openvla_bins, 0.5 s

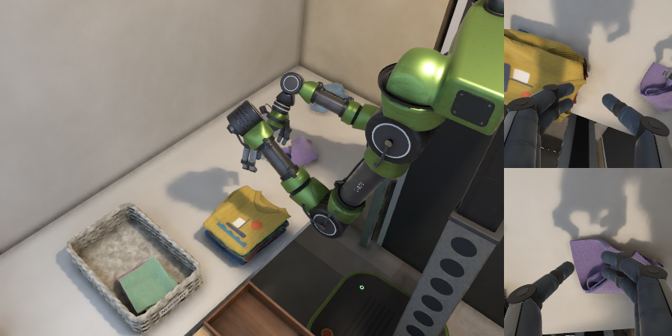R 88 -86 1694, 0 68 73, 67 -54 51, 35, tips 0 -27 146, 12 25 147, -12 25 147. L 9 -21 1467, -1 70 71, 40 -65 64, 37, tips 0 27 146, 12 -26 147, -12 -27 147. Base. Camera 2050, 1 -70 -72

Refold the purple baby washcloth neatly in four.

129 146 146 128 129 128 73 128 128 128 128 129 128 128 129 128 128 128 128 128 128 128 75 128 128 128 128 128 128 128 128 128 128 128 128
